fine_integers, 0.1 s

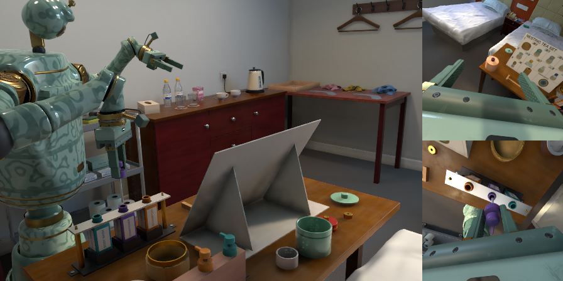R 366 -300 223, 1 0 -100, -15 -99 0, 31. L 458 350 430, 88 -26 -40, -28 -96 0, 110. Base. Camera 615 -1174 534, -1 96 -27, 100 0 -4
36638,-29968,22318,31289,-2349,171,3104,45765,34969,42998,24865,-3610,16210,11000,0,0,0

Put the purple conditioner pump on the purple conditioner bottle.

36556,-29833,21380,31274,-2415,102,2624,45760,34968,42998,24867,-3609,16208,11000,-2,2,1
